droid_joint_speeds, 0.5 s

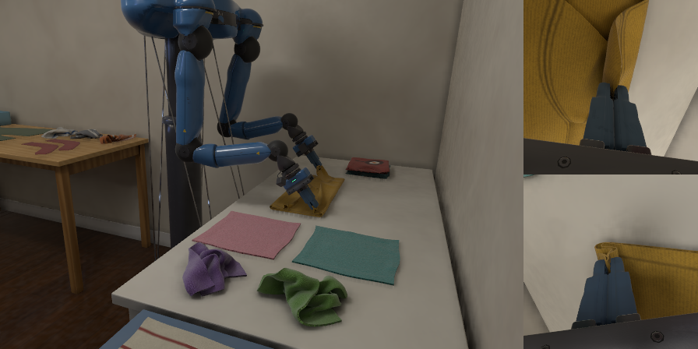R joints -11 -11 111 -8 -62 -78, 498 -164 837, 62 0 -78, -78 0 -62, 4. L joints -6 -22 128 -4 -68 -84, 429 193 887, 62 0 -79, 79 -1 62, 5. Torso joints 697. Base. Camera 751 -1348 1287, -34 90 -28, 93 36 2

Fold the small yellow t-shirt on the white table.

[-0.05, -0.19, -0.04, -0.16, 0.50, 0.17, 1.00, -0.06, -0.32, -0.22, -0.14, 0.81, 0.18, 0.93, 0.000, 0.000, 0.000, 0.000]
